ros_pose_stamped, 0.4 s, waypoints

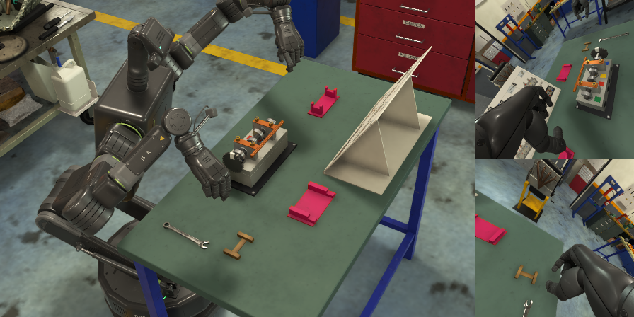R 424 -367 1052, 0 0 -100, 87 -49 0, 10, tips 15 29 125, 15 65 126, 6 44 74, -10 40 66, -21 39 59. L 505 168 1093, 0 0 -100, -50 86 0, 27, tips 16 -18 106, 17 -77 107, 7 -44 74, -10 -40 66, -21 -40 59. Camera 797 -1372 2119, -22 71 -67, 97 23 -7
right_pose: {position: {x: 0.4239, y: -0.3674, z: 1.0518}, orientation: {x: -0.864, y: -0.504, z: 0.000, w: 0.001}}
right_gripper: {position: 0.0103}
right_thumb: {thumb_x: 0.0152, thumb_y: 0.0292, thumb_z: 0.1245}
right_index: {index_x: 0.0149, index_y: 0.0651, index_z: 0.1256}
right_middle: {middle_x: 0.0063, middle_y: 0.0438, middle_z: 0.0738}
right_ring: {ring_x: -0.0098, ring_y: 0.0402, ring_z: 0.0657}
right_little: {little_x: -0.0214, little_y: 0.0393, little_z: 0.0593}
left_pose: {position: {x: 0.5045, y: 0.1678, z: 1.0930}, orientation: {x: -0.260, y: 0.966, z: -0.002, w: 0.002}}
left_gripper: {position: 0.0275}
left_thumb: {thumb_x: 0.0160, thumb_y: -0.0176, thumb_z: 0.1063}
left_index: {index_x: 0.0165, index_y: -0.0766, index_z: 0.1072}
left_middle: {middle_x: 0.0066, middle_y: -0.0436, middle_z: 0.0739}
left_ring: {ring_x: -0.0097, ring_y: -0.0403, ring_z: 0.0657}
left_little: {little_x: -0.0214, little_y: -0.0396, little_z: 0.0591}

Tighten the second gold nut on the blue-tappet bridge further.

finished: true
